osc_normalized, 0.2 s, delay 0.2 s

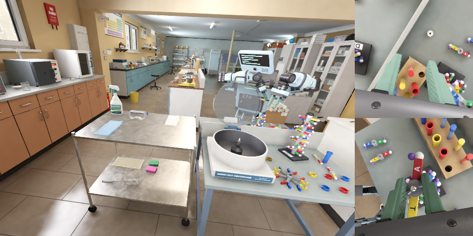R 412 135 304, -11 53 -84, 98 20 -1, 22. L 625 186 308, 18 -18 -97, -68 -73 1, 36. Base. Camera 1896 136 618, -79 -47 -40, -54 84 6

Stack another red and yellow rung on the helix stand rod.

[-0.003, 0.003, -0.231, 0.000, 0.000, 0.000, 1.00, 0.000, 0.000, 0.000, 0.000, 0.000, 0.000, 0.35, 0.000, 0.000, 0.000]
